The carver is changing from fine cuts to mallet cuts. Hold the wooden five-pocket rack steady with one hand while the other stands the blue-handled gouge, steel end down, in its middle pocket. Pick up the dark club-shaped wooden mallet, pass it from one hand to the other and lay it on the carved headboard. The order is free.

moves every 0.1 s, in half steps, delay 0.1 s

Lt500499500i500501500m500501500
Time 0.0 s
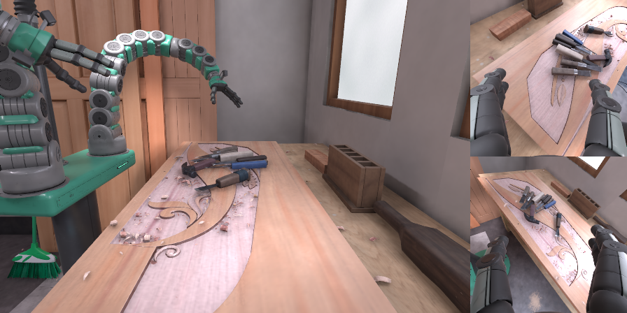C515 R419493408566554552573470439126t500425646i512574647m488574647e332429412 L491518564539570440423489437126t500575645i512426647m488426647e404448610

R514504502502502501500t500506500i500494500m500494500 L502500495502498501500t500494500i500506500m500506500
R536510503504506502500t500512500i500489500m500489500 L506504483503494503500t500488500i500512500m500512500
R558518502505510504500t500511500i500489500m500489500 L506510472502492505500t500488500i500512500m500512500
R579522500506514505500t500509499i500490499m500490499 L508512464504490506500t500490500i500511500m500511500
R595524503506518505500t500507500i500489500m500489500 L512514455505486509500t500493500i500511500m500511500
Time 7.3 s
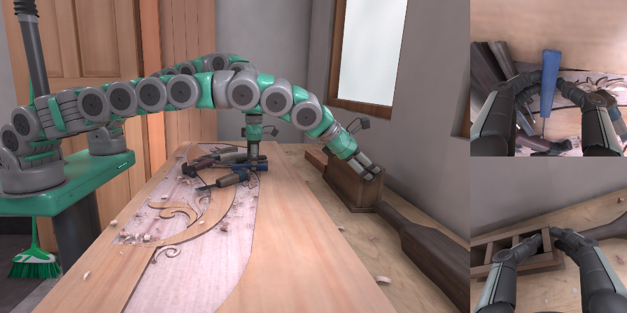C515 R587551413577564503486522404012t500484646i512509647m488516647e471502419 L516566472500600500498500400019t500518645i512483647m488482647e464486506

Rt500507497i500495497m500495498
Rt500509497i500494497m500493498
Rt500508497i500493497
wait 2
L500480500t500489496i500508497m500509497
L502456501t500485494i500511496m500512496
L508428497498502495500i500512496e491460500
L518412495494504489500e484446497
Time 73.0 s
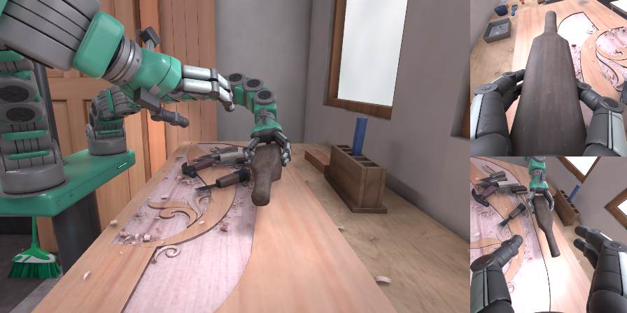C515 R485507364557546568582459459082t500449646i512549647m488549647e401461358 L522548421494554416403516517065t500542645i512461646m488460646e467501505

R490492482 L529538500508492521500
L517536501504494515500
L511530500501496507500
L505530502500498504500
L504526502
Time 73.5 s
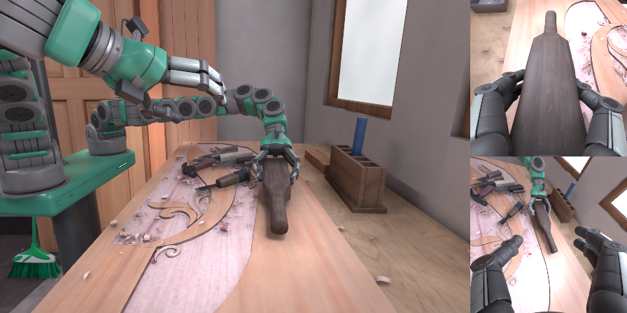C515 R484506361559546566580459457082t500449646i512549647m488549647e398461357 L528559421491560420401501512065t500542645i512461646m488460646e477517504

R500500500 L502522501
L500512500
hold
hold
hold
hold
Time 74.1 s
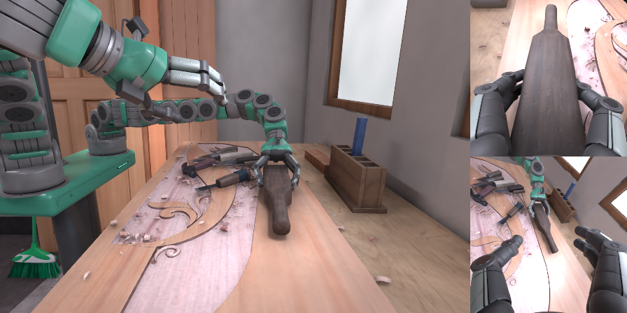C515 R484506361559546566580459457082t500449646i512549647m488549647e398461357 L528562422491559419401500511065t500542645i512461646m488460646e477520505

hold
R501502498
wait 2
Lt500470493i500525495m500525496
Lt500485498i500512499m500512499
Lt500501500i500500501m500501500
Li500499500m500499500
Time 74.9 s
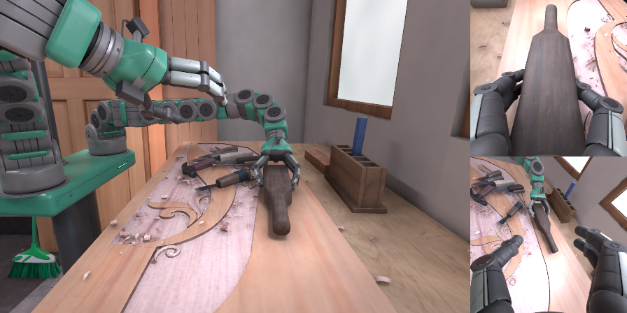C515 R484506361559546566580459457082t500449646i512549647m488549647e398461357 L528563422491559419401500511066t500542645i512460647m488459647e477520505

Lt500502500i500499500m500499500
Lt500502500i500499500m500499500
Lt500503500i500498500m500498500
Lt500508500i500492500m500492500
Lt500506501m500493500
Li500495500
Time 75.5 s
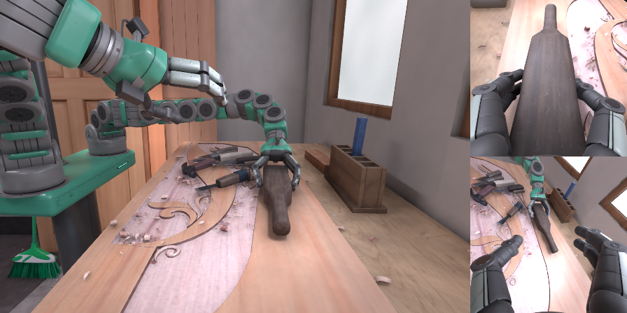C515 R484506361559546566580459457082t500449646i512549647m488549647e398461357 L528563422491559420401500511075t500547645i512455647m488455647e477520504

Lt500501500
L500490504
L500472509e498484505
L502446516e499470513
L504422521e502456521
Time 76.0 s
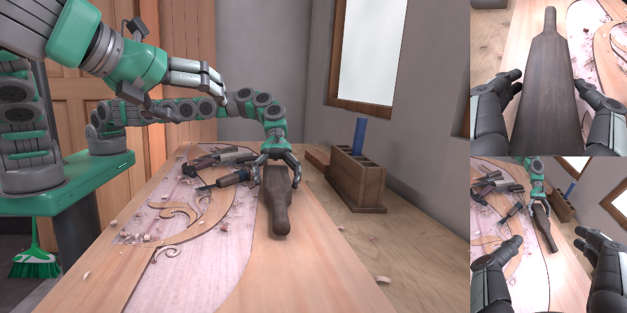C515 R484506361559546566580459457082t500449646i512549647m488549647e398461357 L528560423491559420401500511084t500551645i512450647m488450647e477518505

L505410533t500506500i500494500m500494500e504446530
L505408548t500508500i500492500m500492500e506446540
L505414553e507448547
L506420551e509438552
L504434544e509444552
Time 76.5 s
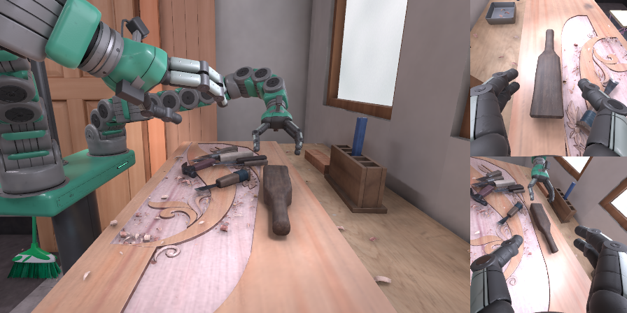C515 R484506361559546566580459457082t500449646i512549647m488549647e398461357 L529538433492559420401500511097t500558646i512444647m488444647e478504514

L502456534e509470539
L501480518
L499492506
R500500500
hold
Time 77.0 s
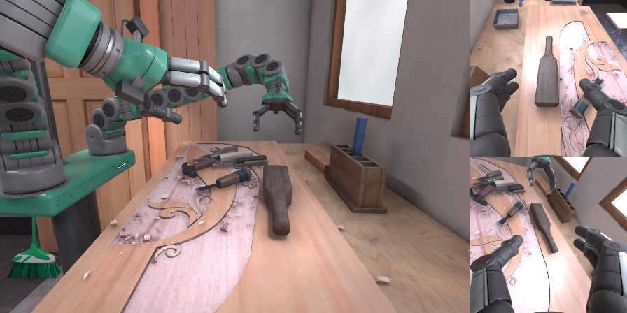C515 R484506361559546566580459457082t500449646i512549647m488549647e398461357 L530527440491559420401500511099t500559645i512443647m488442647e480497522

hold
L500500500
hold
R499500502
hold
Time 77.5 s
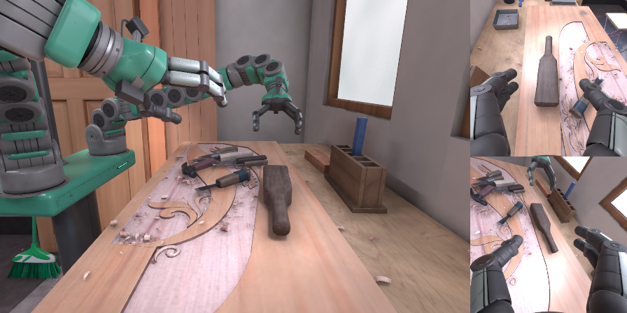C515 R484506361559546566580459457082t500449646i512549647m488549647e398461357 L530527440491559420401500511099t500559645i512443647m488442647e480498522

R500500500
hold
hold
hold
hold
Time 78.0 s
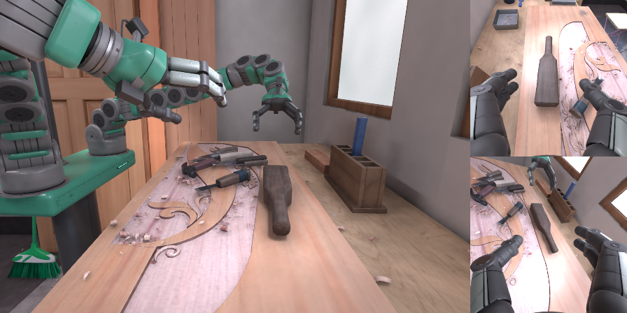C515 R484506361559546566580459457082t500449646i512549647m488549647e398461357 L530527440491559420401500511099t500559645i512443647m488442647e480498522

hold
hold
hold
hold
hold
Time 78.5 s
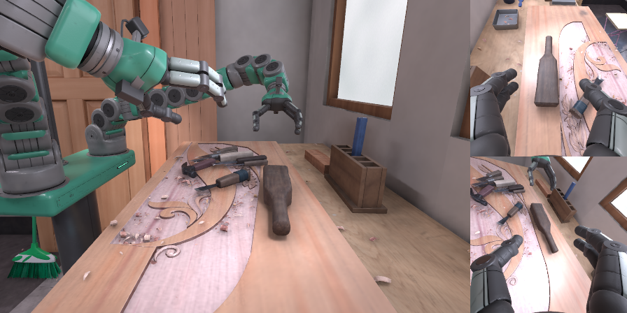C515 R484506361559546566580459457082t500449646i512549647m488549647e398461357 L530527440491559420401500511099t500559645i512443647m488442647e480498522

done
